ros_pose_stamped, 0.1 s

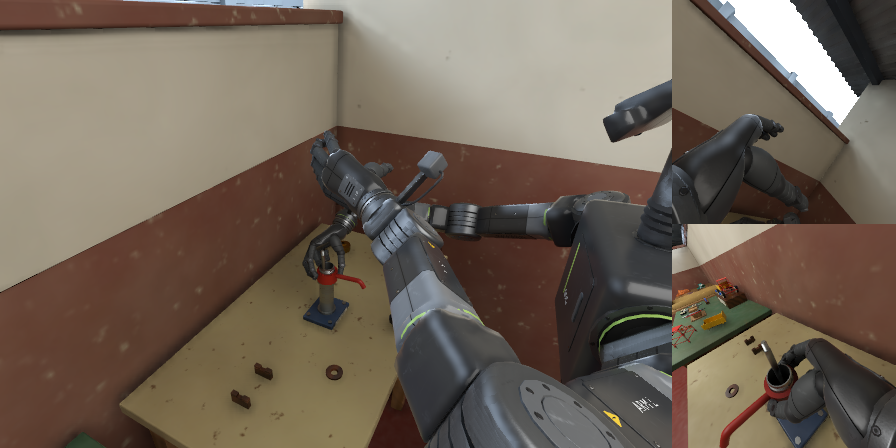R 588 -104 137, -42 64 -65, 85 53 -2, 50, tips 15 13 124, 24 77 126, 6 79 126, -10 42 56, -22 41 51. L 467 33 519, 25 -97 -2, -90 -23 -38, 96, tips 15 12 123, 21 -106 124, 4 -106 125, -13 -107 122, -28 -104 102. Base. Camera 246 612 724, 35 -80 -49, -91 -41 2
right_pose: {position: {x: 0.5879, y: -0.1043, z: 0.1375}, orientation: {x: -0.445, y: -0.792, z: -0.193, w: 0.371}}
right_gripper: {position: 0.0499}
right_thumb: {thumb_x: 0.0147, thumb_y: 0.0127, thumb_z: 0.1244}
right_index: {index_x: 0.0236, index_y: 0.0765, index_z: 0.1256}
right_middle: {middle_x: 0.0061, middle_y: 0.0786, middle_z: 0.1257}
right_ring: {ring_x: -0.0100, ring_y: 0.0420, ring_z: 0.0563}
right_little: {little_x: -0.0217, little_y: 0.0414, little_z: 0.0510}
left_pose: {position: {x: 0.4668, y: 0.0329, z: 0.5187}, orientation: {x: 0.469, y: -0.537, z: 0.628, w: 0.312}}
left_gripper: {position: 0.0960}
left_thumb: {thumb_x: 0.0150, thumb_y: 0.0120, thumb_z: 0.1231}
left_index: {index_x: 0.0211, index_y: -0.1056, index_z: 0.1242}
left_middle: {middle_x: 0.0040, middle_y: -0.1062, middle_z: 0.1253}
left_ring: {ring_x: -0.0125, ring_y: -0.1069, ring_z: 0.1215}
left_little: {little_x: -0.0281, little_y: -0.1044, little_z: 0.1022}
base: {forward: 0.0000, left: 0.0000, turn_left: 0.000}

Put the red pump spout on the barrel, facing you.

right_pose: {position: {x: 0.5875, y: -0.1045, z: 0.1383}, orientation: {x: -0.445, y: -0.792, z: -0.193, w: 0.371}}
right_gripper: {position: 0.0521}
right_thumb: {thumb_x: 0.0147, thumb_y: 0.0117, thumb_z: 0.1244}
right_index: {index_x: 0.0234, index_y: 0.0780, index_z: 0.1257}
right_middle: {middle_x: 0.0061, middle_y: 0.0806, middle_z: 0.1257}
right_ring: {ring_x: -0.0105, ring_y: 0.0415, ring_z: 0.0569}
right_little: {little_x: -0.0214, little_y: 0.0415, little_z: 0.0509}
left_pose: {position: {x: 0.4665, y: 0.0329, z: 0.5188}, orientation: {x: 0.469, y: -0.538, z: 0.628, w: 0.312}}
base: {forward: 0.0001, left: 0.0002, turn_left: 0.000}
